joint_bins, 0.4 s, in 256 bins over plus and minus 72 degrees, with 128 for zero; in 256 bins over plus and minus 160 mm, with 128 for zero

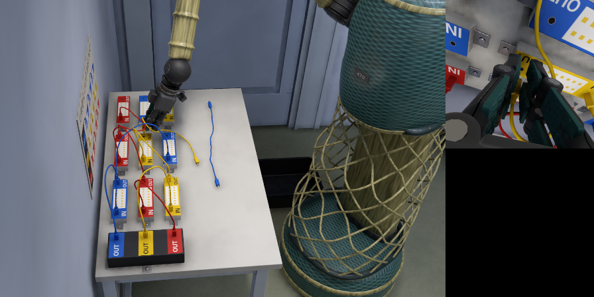R joints 130 36 11 113 -112 -31 102, 743 -399 73, 38 -16 -91, 38 92 0, 11. Torso joints 715. Camera 1385 810 1219, -46 -58 -68, -81 59 4

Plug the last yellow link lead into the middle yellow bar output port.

128 127 128 128 130 128 127 0 127
